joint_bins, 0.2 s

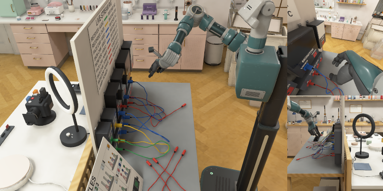R joints 116 15 -117 105 -104 97 0, 565 -40 232, 52 8 -85, 11 -99 -2, 30, tips 15 24 124, 23 70 125, 6 69 125, -10 40 66, -22 39 59. Torso joints 737. Base. Camera 226 1166 972, 25 -77 -58, -96 -28 -3

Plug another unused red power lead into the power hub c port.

132 133 130 148 132 134 140 80 128 128 128 128 128 128 128 128 128 128 128 128 128 128 128 128 128 128 128
